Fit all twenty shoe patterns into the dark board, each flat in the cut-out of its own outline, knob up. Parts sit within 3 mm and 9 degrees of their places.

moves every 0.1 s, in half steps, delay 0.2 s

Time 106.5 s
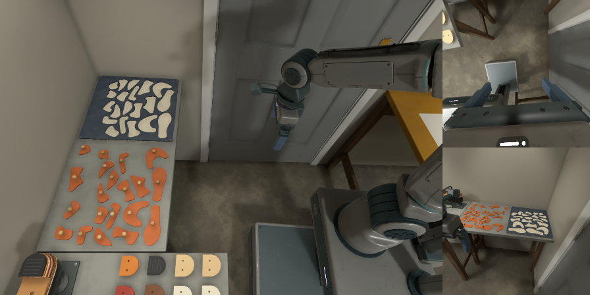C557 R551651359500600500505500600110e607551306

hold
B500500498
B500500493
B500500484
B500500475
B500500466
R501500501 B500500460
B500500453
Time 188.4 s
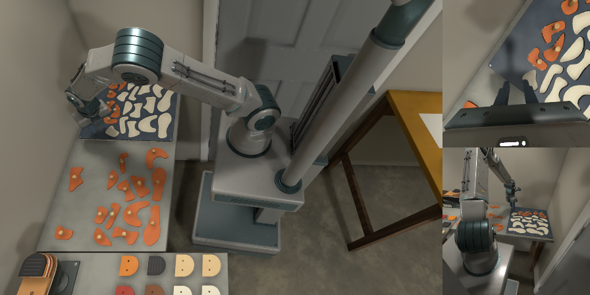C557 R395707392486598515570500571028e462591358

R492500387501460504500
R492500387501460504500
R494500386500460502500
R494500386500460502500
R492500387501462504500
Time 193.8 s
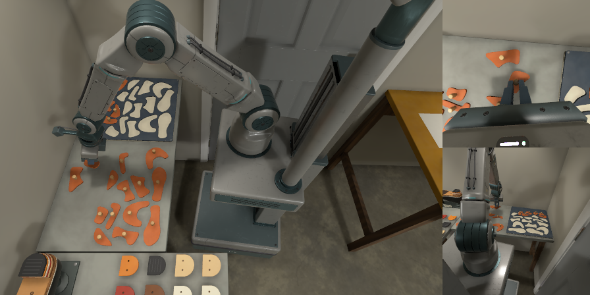C557 R399706365471596495483500599011e469580370

R516502611500512500500
R515502601500512500500
R513504581500512500500
R509506560500510500500
R505508534500506500500
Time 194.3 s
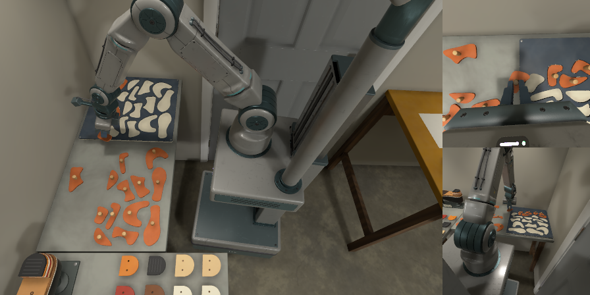C557 R403707391471596498493500600011e470579385

R504506516500504500500
R501506506
hold
hold
R500500500
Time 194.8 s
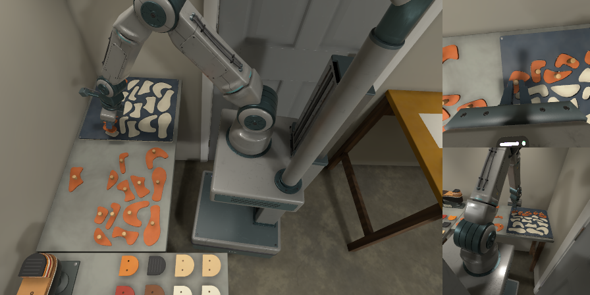C557 R405708400471596500498500600011e470580391

hold
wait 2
R502512500
R502522500500502500500
R502528500
R502526500
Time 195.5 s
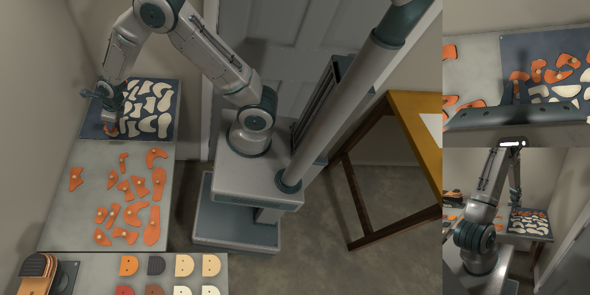C557 R405710400471596500498500600011e470580391

R502520500
R500514502500500500517
R500506500
hold
hold
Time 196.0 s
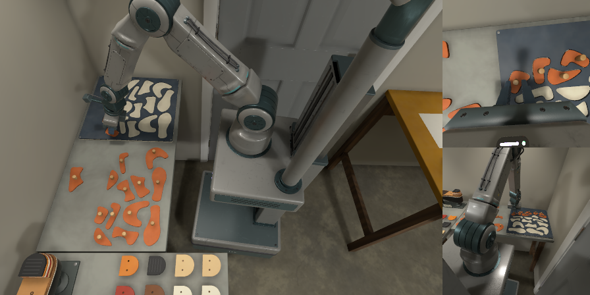C557 R405715400471596500499500600028e467584392

R500500500
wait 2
R500486500
R500470500500502500500
R502460491500508498500
R503462479501518496500
R505476453500526492500
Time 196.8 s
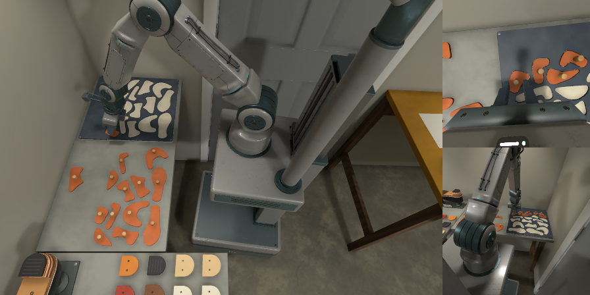C557 R405713400471596500499500600028e468582391

R509488430500534492500e499496385
R512496408499538490500
R512498392499538490500
R512500385498538490500
R514500385496538493500
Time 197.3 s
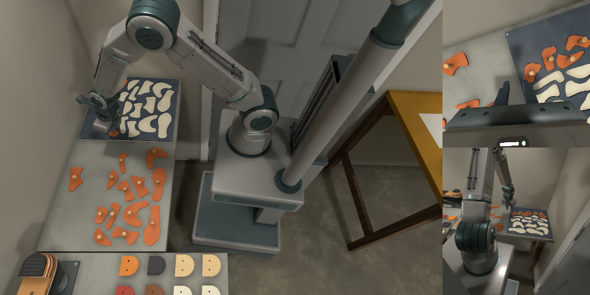C557 R407707386477597506524500597028e470579368

R514500385496538493500
R514500385496538491500
R512502385496538491500
R513502387494538491500
R514500385492538494500
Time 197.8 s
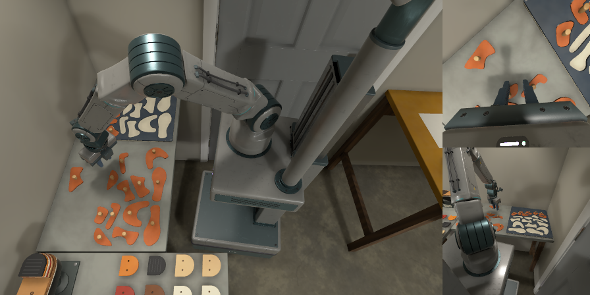C557 R410707356488599508555500584028e475584340

R513500387492538494500
R512504392492538494500
R510508402492538494500
R511512421493534496500
R508512442493530498500e507524471
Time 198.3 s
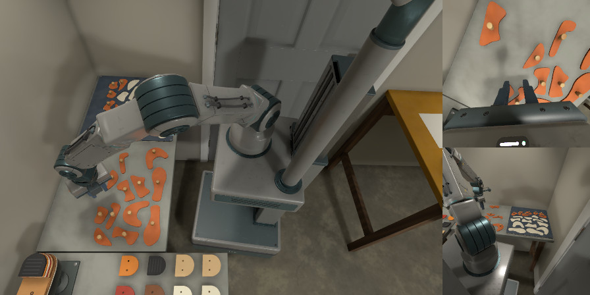C557 R413708325497600505582500557028e482592321

R504514466495522497500
R500510485496514499500
R501508496
R500502498498504500500
hold
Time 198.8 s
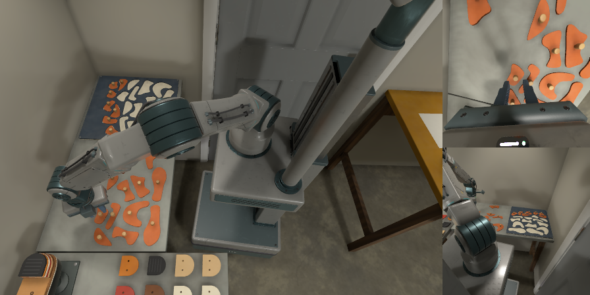C557 R415710314500600501592500540028e482596317

R500500500
hold
hold
hold
R500510502
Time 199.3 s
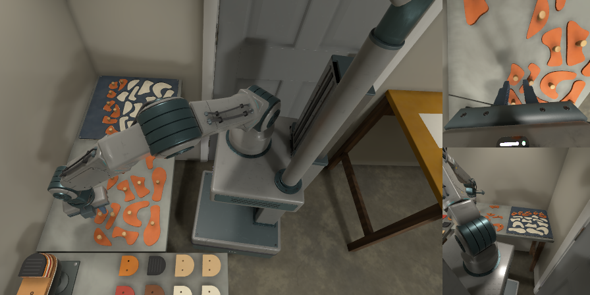C557 R415711313500600500592500538028e482596317

R500520502
R500526502
R500524500
R500518500
R500512500
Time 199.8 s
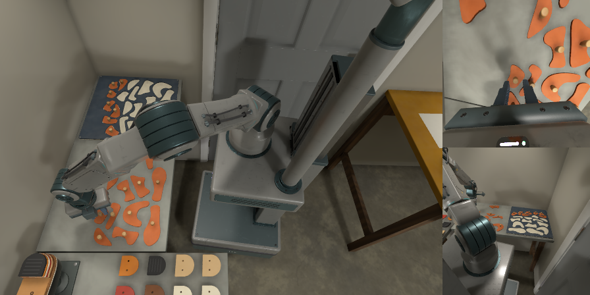C557 R415715314500600500592500538028e481598316

hold
hold
R500500500500500500472
hold
hold
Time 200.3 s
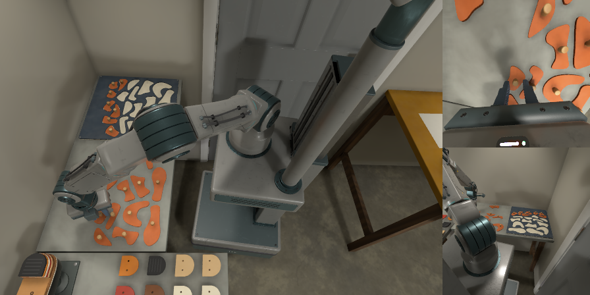C557 R415717314500600500592500538028e480600316

hold
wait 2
R500482502
R500464502500498500500
R500454506500490500500
R500458515500482500500
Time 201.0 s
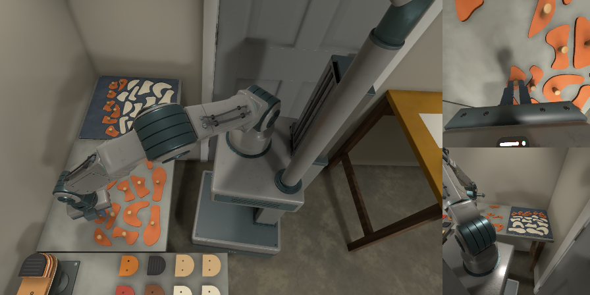C557 R415716314500600500592500538011e480599316

R497470530500472500500
R495484545500464498500
R494496559500460498500
R493498570500458500500
R494500574500458500500
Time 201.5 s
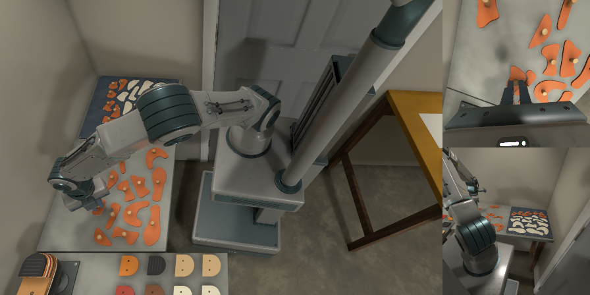C557 R414707319500600500583500555011e481592322

R496500573500460500500e480486542
R494500574502460500500
R495500571502460500500
R494500574500460500500
R494498574500460500500
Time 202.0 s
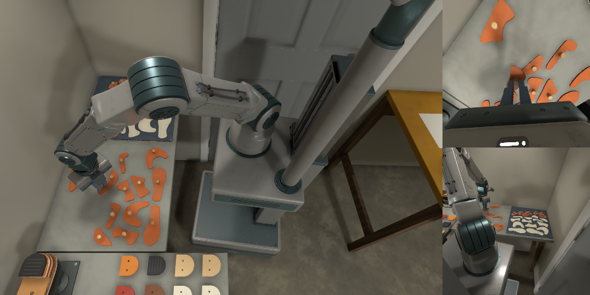C557 R413707338500600500558500582011e476588333

R494498574500460500500
R494500572500460500500
R494500574500460500500
R494500574500458500500
R494500574500458500500
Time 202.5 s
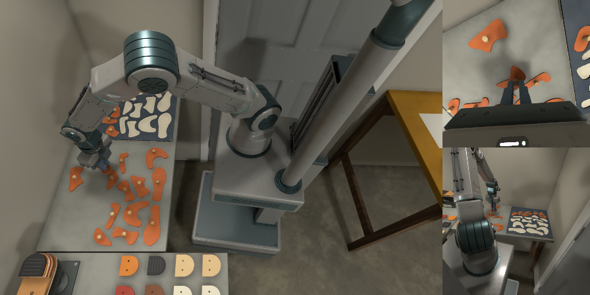C557 R411707356500600501525499597011e471585347

R494500572500460500500
R494498572500460500500
R494498574500460500500
R494500574500460500500
R494500572500460500500e492502551
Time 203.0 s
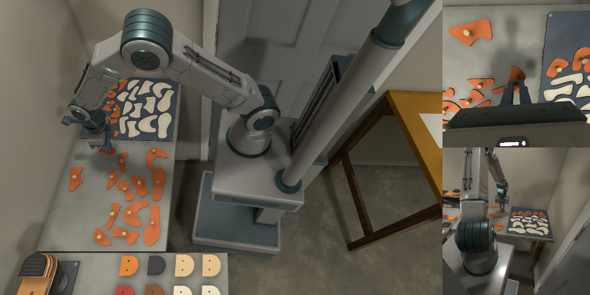C557 R410707375500600501488499599011e467583362

R494500572500460500500e494504551
R495500571500460500500e495504553
R494500574500460500500e496506557
R494500574500458500500e498506556
R494500574500458500500e498508556
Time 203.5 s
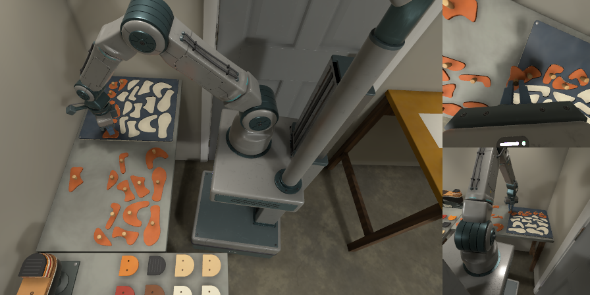C557 R408707394500600501454499589011e465584377

R494500572500460502500e500508556
R494500572500460502500e502510557
R494500574500460500500e502512555
R496500573498460500500e502514555
R495500571498460500500e504516555
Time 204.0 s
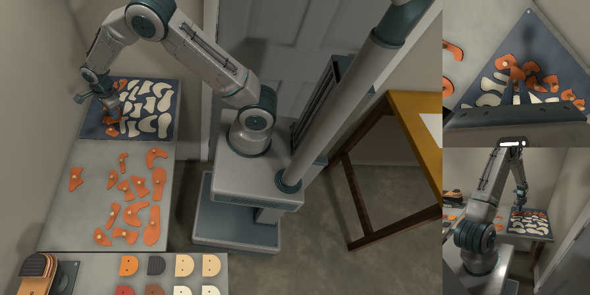C557 R407707413499600501425499566011e465586392

R494500572500460500500
R494498572500460502500
R494500574500460502500
R494500572500460502500
R495502569500458500500
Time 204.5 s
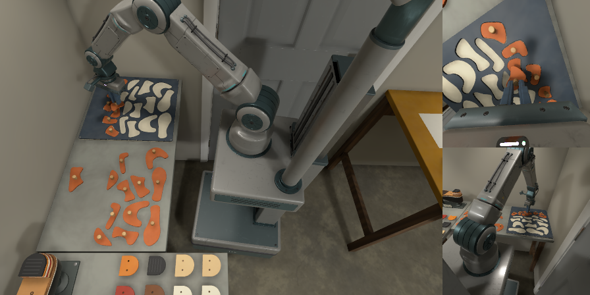C557 R405707432499600500406500535011e466591406

R495502563500460500500
R496504550500464500500
R497506536500468502500
R499508519500476500500
R500508508500484500500
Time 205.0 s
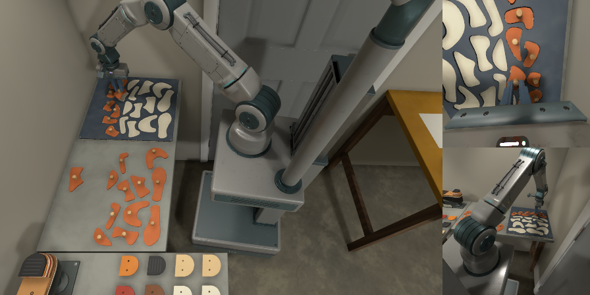C557 R404708449499600499400499500011e468597418

R499506502
hold
hold
hold
hold
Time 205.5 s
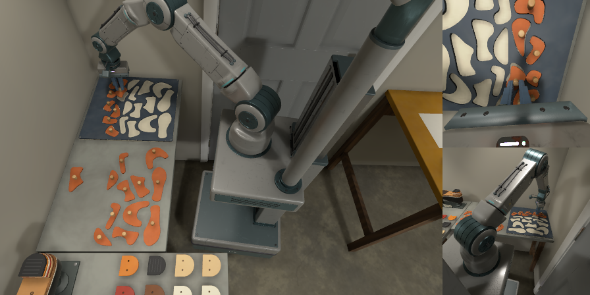C557 R404709452499600499401499487011e468599421

R500500500
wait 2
R502512500
R504522499
R504526499
R500524500
R500518498
R500514498500498500517
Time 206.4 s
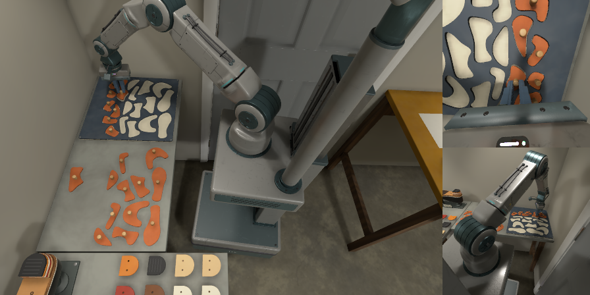C557 R404713452499600499401499487011e467601422

hold
R500502500500500500500
hold
R500500500
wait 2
R500484500
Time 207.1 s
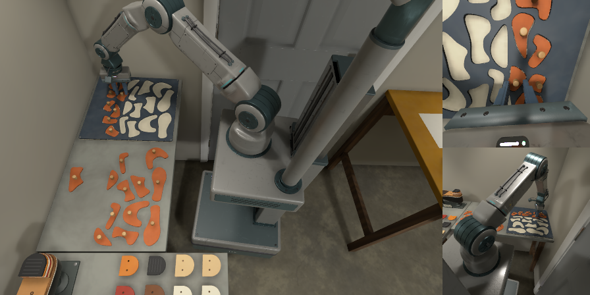C557 R404716451499600499401499487028e466602422

R500468498
R502458491500506500500
R503462479498514500500
R505474455498522499500
R507486432498528499500
R509496407496530499500
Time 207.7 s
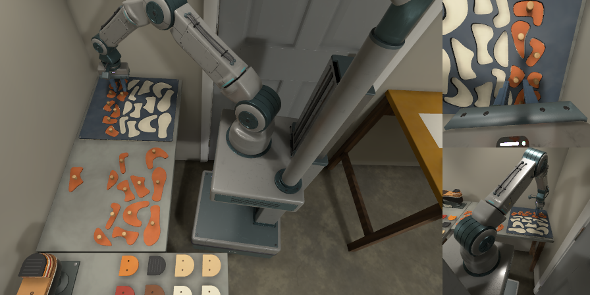C557 R405709450499600499400499491028e468597420

R510498392496530501500
R511498388496530501500e495466433
R511498388496530499500
R510500386496530499500
R513500387496530499500
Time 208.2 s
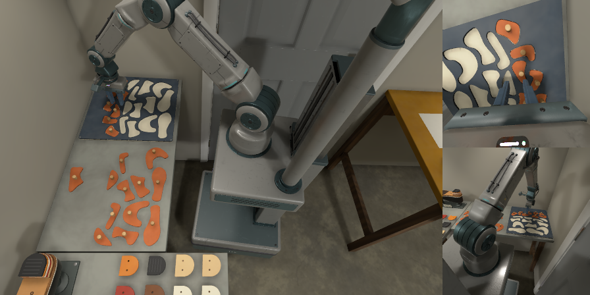C557 R407707426498600496402499517028e468589407

R513500387496528501500
R511500388496528501500
R511500388496530501500
R511500388496530501500
R512498385496530501500
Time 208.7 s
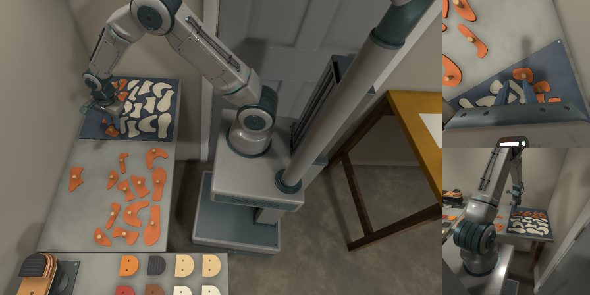C557 R409707397496600493409499543028e468582391

R510498386499530502500
R511500388499530502500
R513500387496530501500
R511500388497530503500
R511500388497530503500e518500415
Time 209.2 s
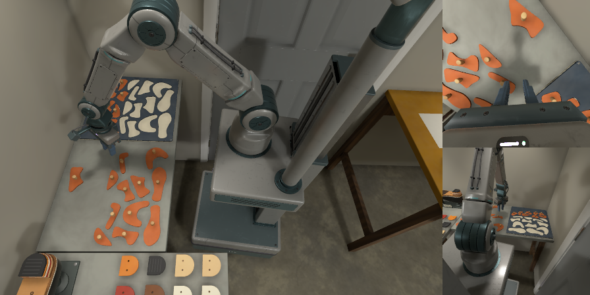C557 R412707367493599493424499566028e470579372

R512500385497530503500
R513500387499530502500
R511500388499528502500
R511500388499528502500
R511500388497530503500
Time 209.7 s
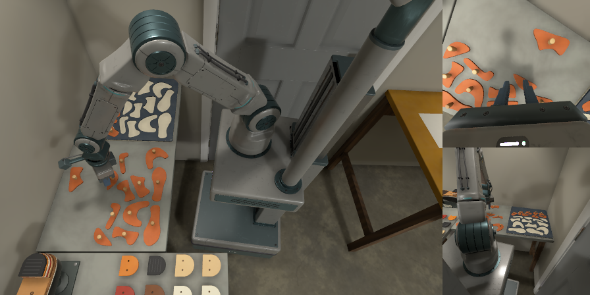C557 R415707338488599493445500584028e474579351

R511500390497530505500
R510502394499530504500
R510506402499530504500
R509510421499528504500
R507512445499524502500
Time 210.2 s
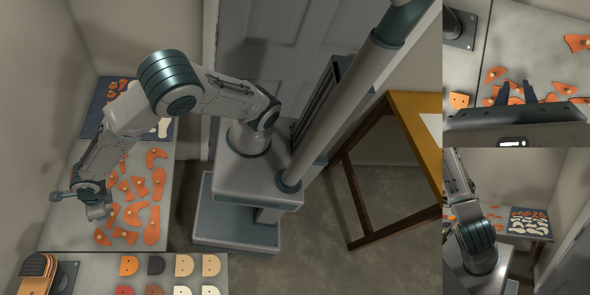C557 R418707309484599495469500595028e483584329

R503512470499518502500
R500510485499510502500
R501506496500506500500
R500502498
hold
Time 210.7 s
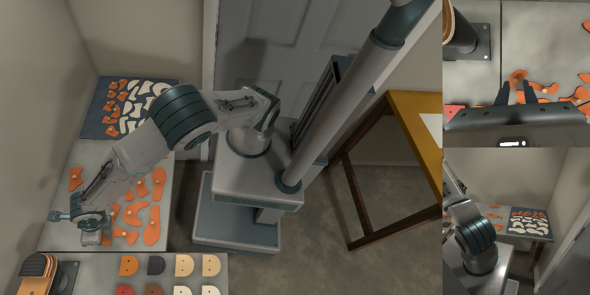C557 R419710296480598497487500599028e489590317

hold
hold
R500510500
R500520500
R500526500
R500526500
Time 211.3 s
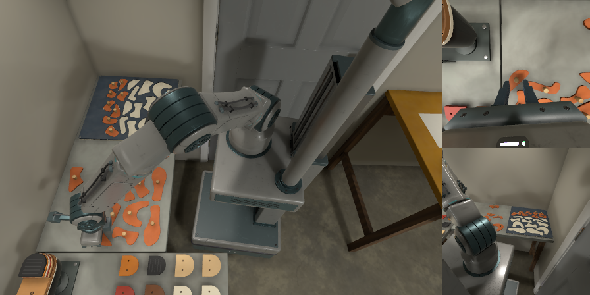C557 R419711296481598498488500599028e488591316

R500520500
R500512500
hold
R500502502
R500500502500500500472
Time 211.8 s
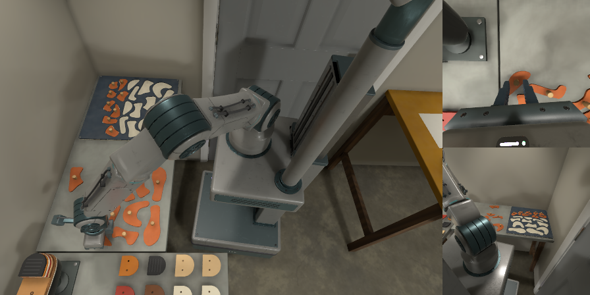C557 R419717296481598498488500599028e486594315

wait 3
R500500500
hold
hold
R500482500
R500464502
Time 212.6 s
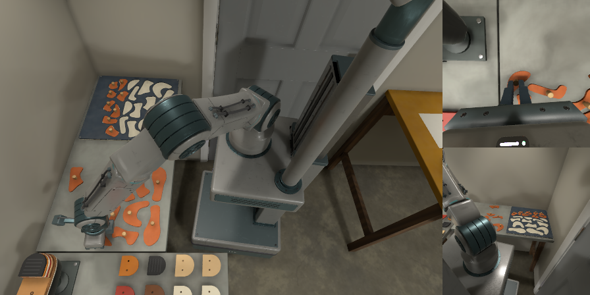C557 R419717296481598498488500599011e486594315

R501452510500504500500e524472504
R500456523500510500500
R497470546500518500500
R495484571500522500500
R494494597500524500500
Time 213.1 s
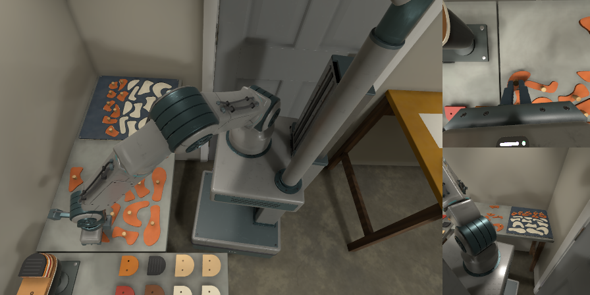C557 R419709298481598498491500600011e490589316

R495498611500524500500
R495500619502522500500
R495498619502522500500
R495500617500524500500
R495500617500524500500
